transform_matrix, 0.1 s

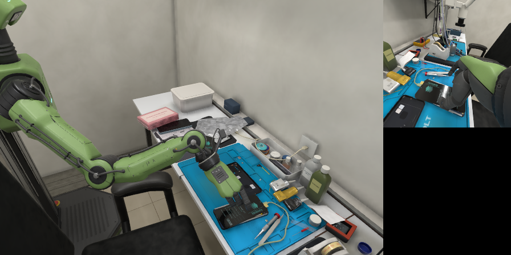R 594 -621 825, 43 -10 -90, -7 -99 8, 44, tips 15 7 120, 15 88 121, 6 43 74, -10 40 66. Camera 265 -974 1393, 36 75 -56, 90 -44 -1
matrix: 0.902 -0.065 0.426 0.594 -0.024 -0.995 -0.102 -0.621 0.431 0.082 -0.899 0.825; gripper: 0.044; thumb: 0.015 0.007 0.120; index: 0.015 0.088 0.121; middle: 0.006 0.043 0.074; ring: -0.010 0.040 0.066

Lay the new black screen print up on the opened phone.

matrix: 0.841 -0.064 0.537 0.588 0.041 -0.982 -0.182 -0.615 0.539 0.175 -0.824 0.848; gripper: 0.043; middle: 0.006 0.043 0.073; ring: -0.010 0.040 0.065
